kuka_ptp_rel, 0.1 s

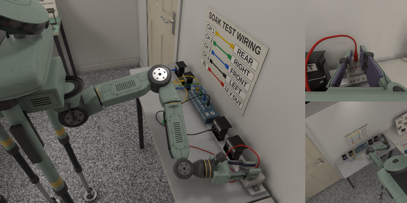R joints -9 101 116 109 1 -83 62, 817 -354 78, 97 -25 0, -25 -97 0, 22. Torso joints 577. Base. Camera 375 -657 756, 19 73 -66, 97 -26 -1

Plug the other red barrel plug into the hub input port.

PTP_REL {A1 -0.53, A2 0.58, A3 -0.88, A4 1.85, A5 -1.53, A6 -0.65, A7 0.71}
